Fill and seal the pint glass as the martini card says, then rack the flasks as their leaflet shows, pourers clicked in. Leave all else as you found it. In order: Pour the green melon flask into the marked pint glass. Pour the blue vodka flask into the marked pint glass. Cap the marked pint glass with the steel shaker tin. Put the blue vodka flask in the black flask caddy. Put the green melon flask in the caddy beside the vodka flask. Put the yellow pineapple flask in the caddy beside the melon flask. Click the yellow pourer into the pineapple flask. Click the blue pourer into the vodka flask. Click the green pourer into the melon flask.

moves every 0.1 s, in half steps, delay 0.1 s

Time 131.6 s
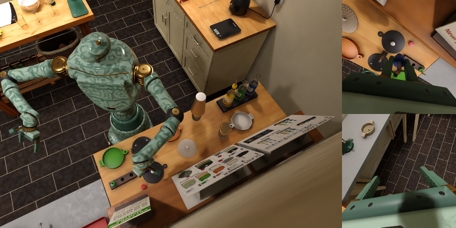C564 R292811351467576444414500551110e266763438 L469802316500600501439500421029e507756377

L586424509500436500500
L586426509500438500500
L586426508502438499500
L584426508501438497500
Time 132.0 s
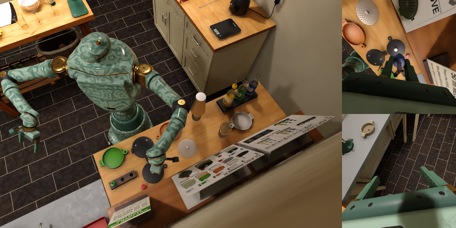C564 R292811350467576444414500551110e266763438 L485787317499600500477500403029e514747383

L584426508499438498500
L584428508499440498500
L575436508499446498500
L561446505501456497500
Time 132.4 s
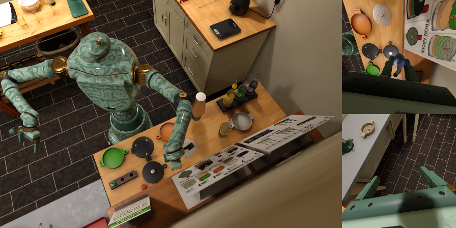C564 R292811351467576444414500551110e266763438 L506770319499600500529501404029e516738387

L540462503501470497500
L522476501499482498500
L512488502
L505496502500498500500
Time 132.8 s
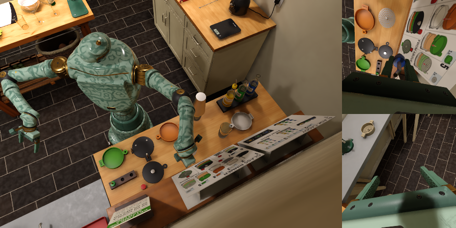C564 R292811350467576444414500551110e266763438 L515762320499600500550501414029e513733387

hold
hold
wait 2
L498500501
hold
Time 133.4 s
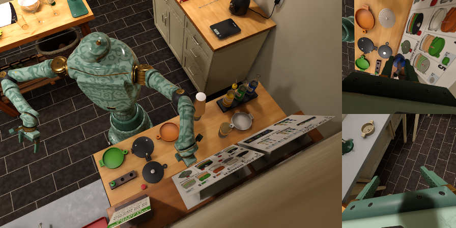C564 R292811351467576444414500551110e266763438 L516761320499600500552501415029e513732387

hold
hold
B500501502
B500505510
B500512521
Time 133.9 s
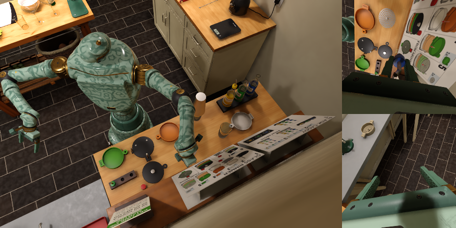C564 R293811350467576444414500550110e267763438 L516761320499600500552501415029e514732387

B500518532
B500523542
B499528551
B499533559
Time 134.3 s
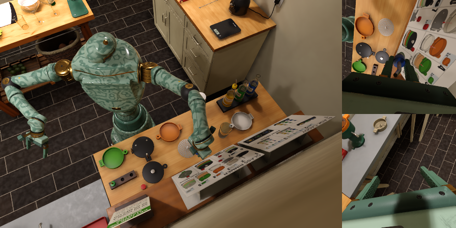C564 R311811340473576441409500542110e276763424 L536761330499600500560501420029e527732397

B499537566
L503500501 B498540572
B498541575
B498543578
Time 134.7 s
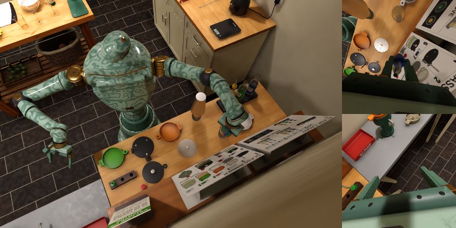C564 R352811323485576437403500524110e302763400 L575761358499600500574501433029e553732422

B498543578
B498543578
B498541574
B499539570
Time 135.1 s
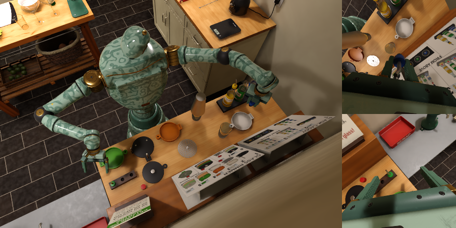C564 R404811315500576435400500500110e337763377 L613761401499600500588501452029e576732457

B499535562
B499531556
B499526547
B500521538
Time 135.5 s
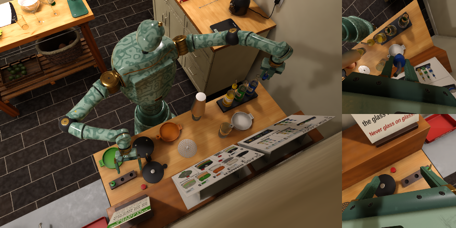C564 R449811317512576436402500481110e371763365 L636761442499600500596501471029e589732491

B500515527
B500509516
L495498498502500499500
hold
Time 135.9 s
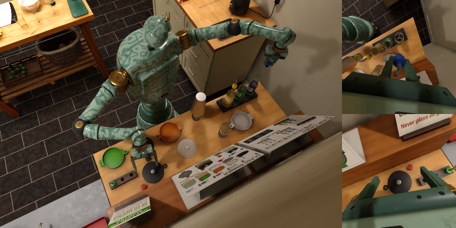C564 R467811321517576438404500473110e386763362 L644761462499600499598501479029e593732506

hold
L501498502
hold
hold
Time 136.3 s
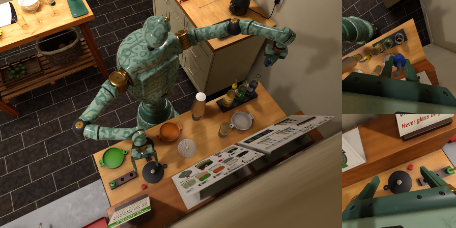C564 R468811321518576438404500472110e386763362 L644761462499600500598501479029e593732506

hold
L499512503
L498532505
L498554510
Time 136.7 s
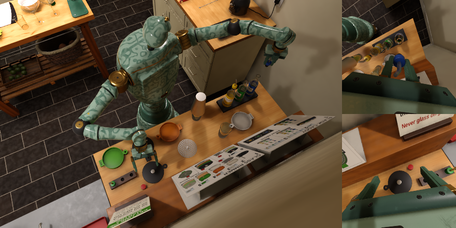C564 R468811321518576438404500472110e386763362 L644762462499600500598501479029e593733507

L496570512
L496578512498498501500
L496578512
L498566510
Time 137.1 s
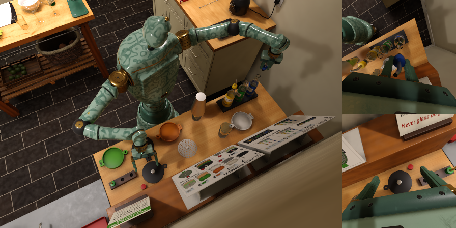C564 R468811321518576438404500472110e386763362 L644776465500600500598501480029e595741515

L499554507
L500544504
L498536501
L498530501
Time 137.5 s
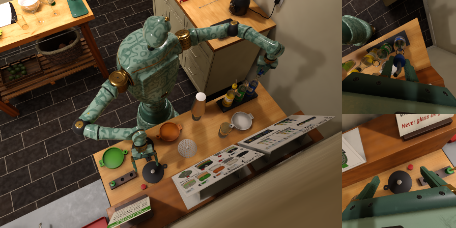C564 R468811321518576438404500472110e386763362 L643788466499600500598501480029e596747519

L498526501
L499522503
L501526502
hold
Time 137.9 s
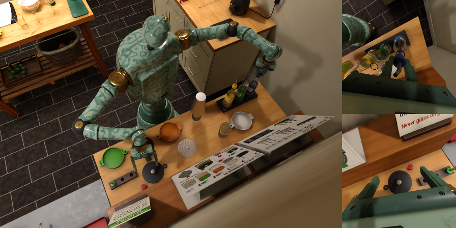C564 R467811321518576438404500472110e386763362 L643793466500600499598500480029e596749520

hold
hold
hold
L501512502
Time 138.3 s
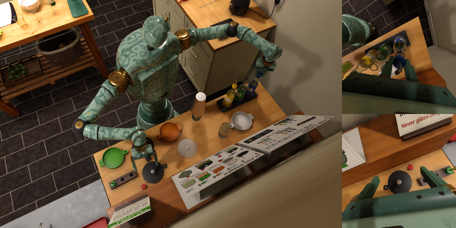C564 R467811321518576438404500472110e386763362 L643794466500600499598500480029e596750520

L501504502
L502494499
L500482500
L500476500
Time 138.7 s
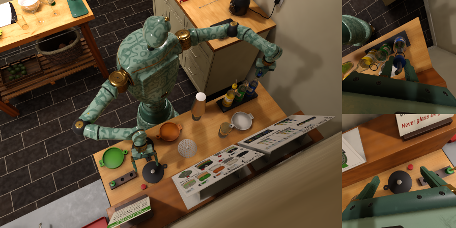C564 R468811321518576438404500472110e386763362 L643794466499600500598501480029e596750520

L498480501
L498490501
L500496500
hold
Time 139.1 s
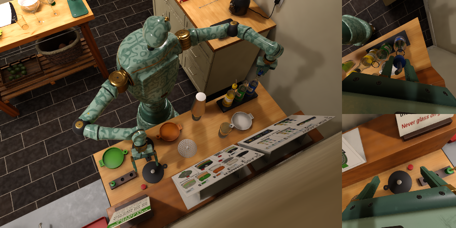C564 R468811321518576438404500472110e386763362 L643790466499600500598501480029e596748519

hold
hold
hold
L499500503
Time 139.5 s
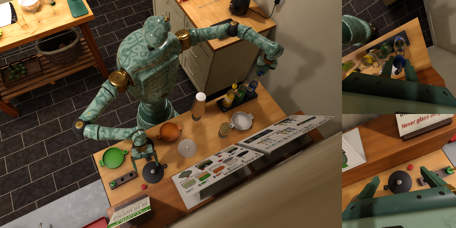C564 R468811321518576438404500472110e386763362 L643790466499600500598501480029e596748519

L500498504
hold
hold
L500500500
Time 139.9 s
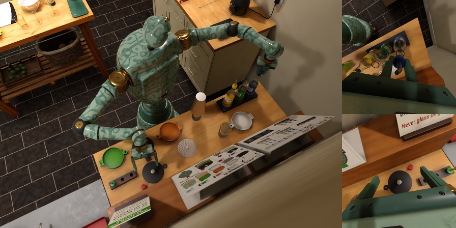C564 R468811321518576438404500472110e386763362 L643790466499600500598501480029e596748520

hold
L500502500502500499500
L501504502506500498500
L501506502509500496500
L501510502514500496500
L501510502514500496500
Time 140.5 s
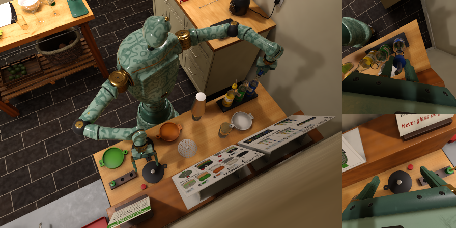C564 R468811321518576438404500472110e386763362 L644791466501600504598500480029e596748518

L501508502511500495500
L501504502507500497500
hold
L500500500
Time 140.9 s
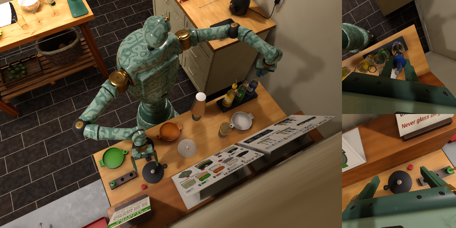C564 R468811321518576438404500472110e386763362 L644793467503599512598499480029e596748516

hold
hold
L498504501499500503500
L497508503
L499512503
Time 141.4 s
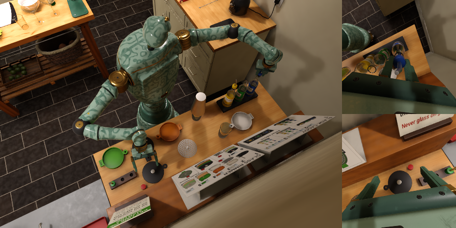C564 R468811321518576438404500472110e386763362 L644793467503599512598500480029e596748515

L499514503
L498514501
L500512500
hold
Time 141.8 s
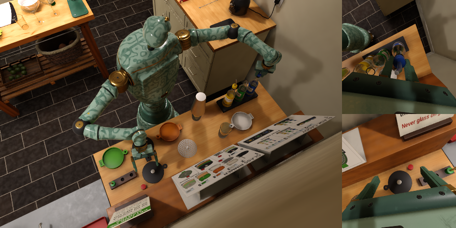C564 R468811321518576438404500472110e386763362 L644796467502599512598500480029e597749516

hold
L498500501
hold
hold
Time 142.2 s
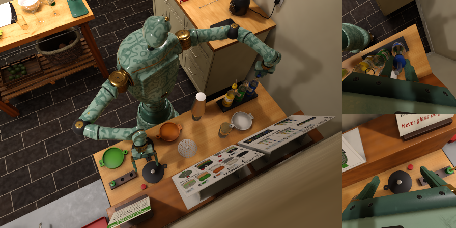C564 R468811321518576438404500472110e386763362 L644797467502599512598500480029e597750516

L500504500
L500510500
L498514501
L499516503
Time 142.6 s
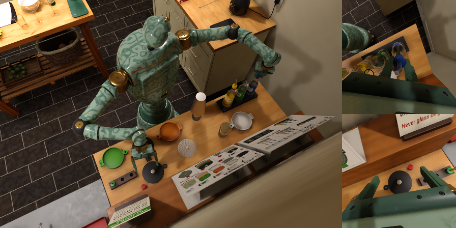C564 R468811321518576438404500472110e386763362 L644799467502599512598500480029e597750516

L499518503
L500522500
L500524500
L501520502
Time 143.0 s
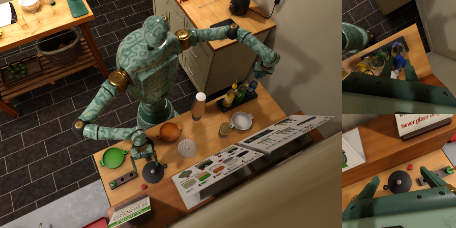C564 R467811321518576438404500472110e386763362 L644800467503599512598499480030e597751517

L501512502
L501500502
L500490500
L498482501
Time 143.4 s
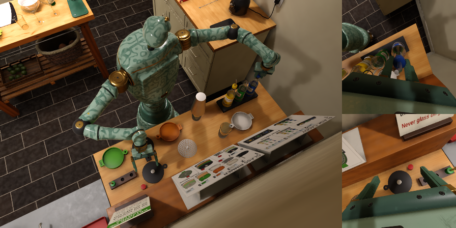C564 R468811321518576438404500472110e386763362 L644800467502599512598500480029e597751517

L498482501
L498488501
hold
hold
